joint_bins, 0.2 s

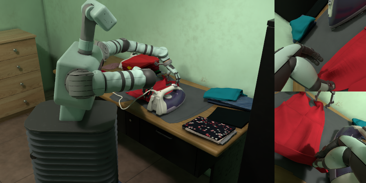R joints 103 -7 -91 77 -147 69 -103, 352 285 53, -16 14 -98, 86 50 -7, 0, tips 12 36 105, 19 44 106, 4 40 105. L joints 45 82 -47 62 143 -61 -47, 539 528 50, 0 0 -100, -80 59 0, 50, tips 13 -8 104, 18 -71 105, 4 -71 105. Torso joints 182. Camera 331 -1213 788, -2 91 -42, 100 2 -1

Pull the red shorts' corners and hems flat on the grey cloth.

128 128 128 128 128 128 128 0 128 128 128 128 128 128 128 128 128 128 120 129 117 130 122 120 157 128 128 128 128 128 128 128 128 128 128
